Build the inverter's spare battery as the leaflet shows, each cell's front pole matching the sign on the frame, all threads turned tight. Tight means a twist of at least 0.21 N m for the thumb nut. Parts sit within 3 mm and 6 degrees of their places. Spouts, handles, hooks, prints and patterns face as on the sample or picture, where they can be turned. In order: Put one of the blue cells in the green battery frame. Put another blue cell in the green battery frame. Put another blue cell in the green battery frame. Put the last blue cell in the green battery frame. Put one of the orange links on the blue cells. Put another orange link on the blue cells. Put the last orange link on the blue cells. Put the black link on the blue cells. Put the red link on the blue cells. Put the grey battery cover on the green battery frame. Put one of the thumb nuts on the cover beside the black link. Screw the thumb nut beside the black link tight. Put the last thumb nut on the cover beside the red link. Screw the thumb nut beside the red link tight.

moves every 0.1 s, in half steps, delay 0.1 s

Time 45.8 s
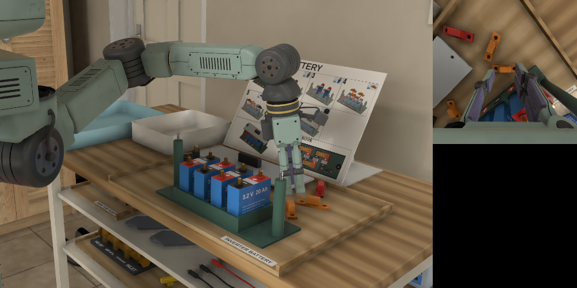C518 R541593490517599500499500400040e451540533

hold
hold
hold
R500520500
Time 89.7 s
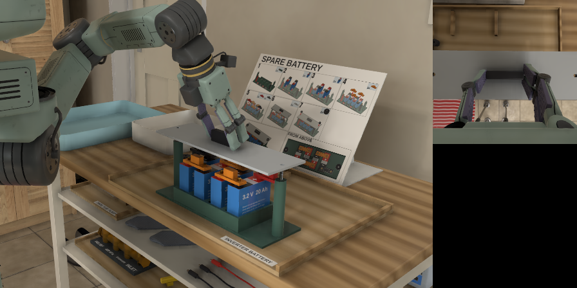C518 R505568490533590530568500426070e424531536

R500520500
R500520500
R500516500
R500510500
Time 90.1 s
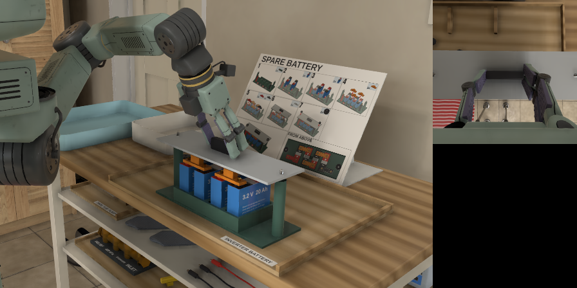C518 R505572490533590530568500426070e424532537

hold
hold
R500502500500500500510
R500502500500500500506
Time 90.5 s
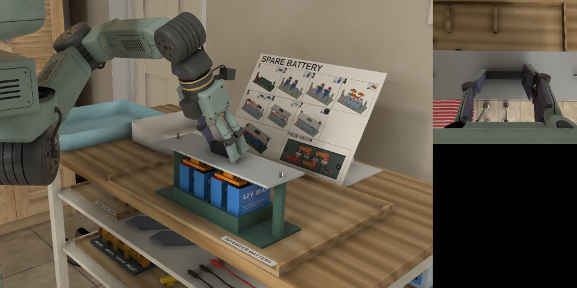C518 R505573490533590530568500426070e424533537

hold
hold
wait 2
R499468502
R498436503500498500500
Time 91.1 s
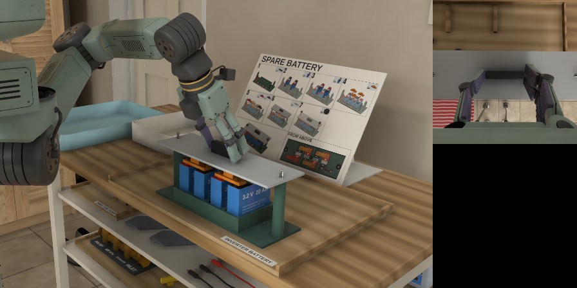C518 R505574490533590530568500426076e424533537

R496432512500492500500
R492448526499486502464
R487466542499476502500
R485482553499470502500e477492498
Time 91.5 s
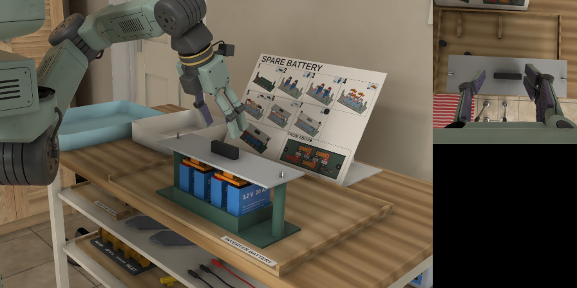C518 R504560494530590532573500432075e420527534

R483496559499466502500e476498500
R480506567499462502500e471498499
R480514567499460502500e473500501
R479518566499460502500
